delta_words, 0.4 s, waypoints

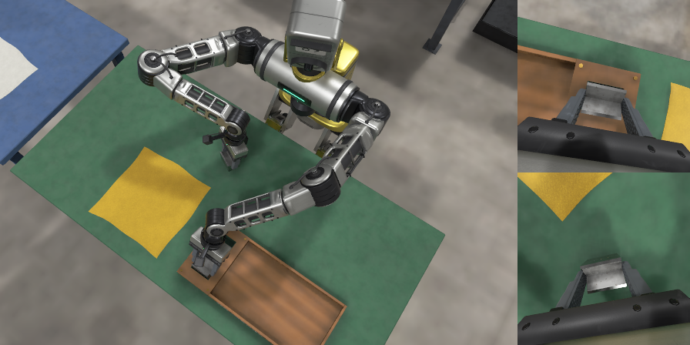R -97 1310 622, -16 98 -8, -46 -1 89, 60. L -163 1301 265, -25 90 -35, -81 0 58, 60. Base. Camera 2148, 0 92 40, 100 0 0

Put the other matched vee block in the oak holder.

R down 2 away 1 tipaway 0 close 10 L down 1 open 25 B500500500
